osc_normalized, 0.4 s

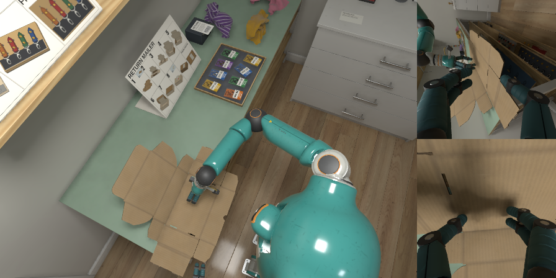R 457 -52 883, 24 6 -97, -7 100 5, 69, tips 0 -44 145, 12 43 146, -12 43 147. L 300 227 907, 33 -87 -37, -2 39 -92, 50, tips 0 34 146, 12 -33 147, -12 -33 147. Base. Camera 218 178 2032, 23 -37 -90, -90 -43 -5

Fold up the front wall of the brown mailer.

[0.011, 0.020, -0.110, -0.047, 0.185, 0.001, -0.11, 0.000, 0.000, 0.000, 0.000, 0.000, 0.000, 0.000, 0.000, 0.000, -0.015, -0.432, -0.211, -0.014, -0.004, 0.006, 0.20, 0.000, 0.000, 0.000, 0.000, 0.000, 0.000, 0.000, 0.000, 0.000, 0.000, 0.000, 0.000]
